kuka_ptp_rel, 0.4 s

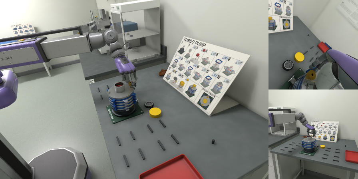R joints 26 91 182 -34 -77 67, 658 -399 153, -2 1 -100, 0 -100 -1, 28, tips 15 26 122, 24 69 123, 6 69 123, -8 32 78, -18 32 70. Torso joints 689. Base. Camera 359 -954 516, 41 73 -54, 83 -55 -11

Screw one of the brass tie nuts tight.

PTP_REL {A1 5.86, A2 0.07, A3 -33.3, A4 22.31, A5 16.34, A6 -45.61}
GRIP(5.3)
SET_thumb({thumb_x -0.8, thumb_y 6.2, thumb_z 0.0})
SET_index({index_x 0.0, index_y -7.8, index_z -0.9})
SET_middle({middle_x 0.0, middle_y -6.1, middle_z 0.0})
